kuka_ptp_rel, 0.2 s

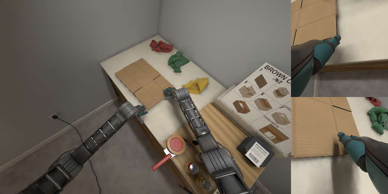R joints 37 7 -37 57 19 -58 17, 641 -103 815, -16 -3 -99, 97 20 -16, 29, tips 56 104 74, 28 140 100, 7 155 101, -17 145 98. L joints 12 18 -35 101 16 -84 20, 443 108 836, -33 10 -94, -90 26 34, 29, tips 55 -104 74, 26 -141 100, 9 -156 99, -17 -145 97. Torso joints 453. Base. Head 10 62. Camera 224 11 1598, 46 8 -88, 17 -98 0

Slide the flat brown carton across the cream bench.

R: PTP_REL {A1 -3.35, A2 2.30, A3 0.02, A4 7.82, A5 0.22, A6 -5.80, A7 1.21}
R: GRIP(24.3)
R: SET_index({index_x -1.4, index_y 0.0, index_z -0.1})
R: SET_middle({middle_x -0.2, middle_y -0.7, middle_z 1.5})
L: PTP_REL {A1 -1.54, A2 1.36, A3 1.28, A4 1.94, A5 -0.06, A6 -0.45, A7 1.10}
L: GRIP(33.5)
L: SET_middle({middle_x -1.0, middle_y -1.8, middle_z -2.7})
